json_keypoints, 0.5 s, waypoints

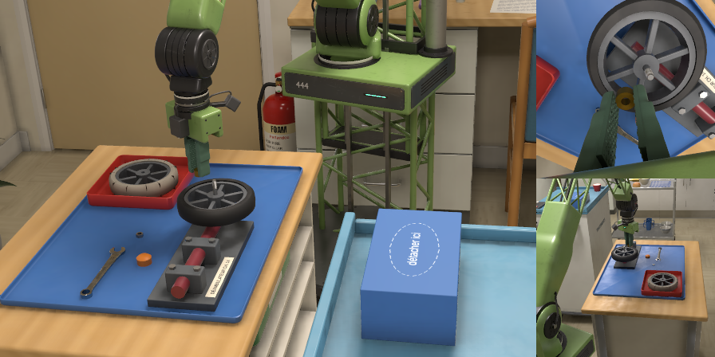R 827 74 873, 0 0 -100, 29 96 0, 18. Base. Camera 2040 1010 1600, -75 -49 -44, -52 85 -6
{"arm": {"points": [826.7, 74.2, 992.7, 821.3, 55.5, 872.8, 832.3, 92.1, 872.6]}, "base": [0.0, 0.0, 0.000]}

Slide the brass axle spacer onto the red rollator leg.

{"arm": {"points": [824.7, 105.3, 994.5, 821.7, 95.9, 874.5, 827.5, 115.0, 874.5]}}
